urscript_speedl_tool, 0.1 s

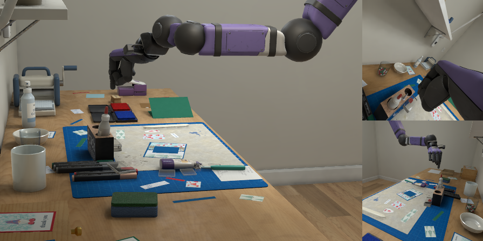R -163 302 1517, -28 94 18, -61 -32 72, 0, tips 23 46 81, 18 50 119, 6 37 88, -9 31 79, -19 32 71. Camera 1240, 1 25 97, 100 -2 0

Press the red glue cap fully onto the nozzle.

speedl(in_tool([0.068, -0.071, 0.055, 0.00, 0.00, 0.00]), a=5)
rq_move(255)
set_thumb([0.000, 0.000, 0.000])
set_index([0.000, 0.000, 0.000])
set_middle([0.000, 0.000, 0.000])
set_ring([0.000, 0.000, 0.000])
set_little([0.000, 0.000, 0.000])
